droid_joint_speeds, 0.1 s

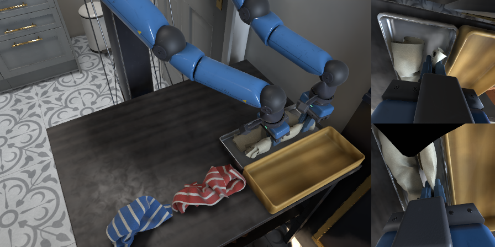R joints -22 45 39 15 -74 -58, 644 76 47, 7 29 -95, 98 -22 0, 11. L joints 1 45 40 6 -86 77, 669 199 44, -3 -10 -99, 98 -21 0, 11. Torso joints 650. Base. Camera 907 -504 790, -51 41 -76, 63 78 -1

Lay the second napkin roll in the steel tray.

[-0.02, -0.01, -0.10, 0.03, 0.15, 0.07, 0.91, 0.01, 0.08, -0.27, 0.00, 0.16, -0.11, 0.91, 0.000, 0.000, 0.000, 0.00]
